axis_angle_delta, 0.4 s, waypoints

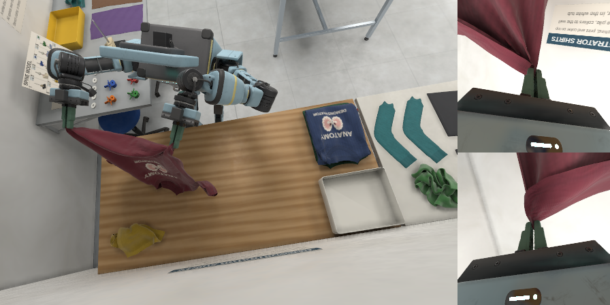R 576 -190 584, 93 9 -35, -11 99 -2, 5. L 574 207 587, 93 -8 -35, 9 100 0, 4. Base. Camera 781 495 1270, -30 -15 -94, -22 97 -9

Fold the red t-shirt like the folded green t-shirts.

right position: 0.8 -0.6 9.9; rotation: 0.14 -0.99 0.00 9.6; gripper: 0.6
left position: 1.0 -0.1 10.0; rotation: -0.08 -1.00 -0.06 9.6; gripper: 0.0
base: 0.0 0.0 0.0
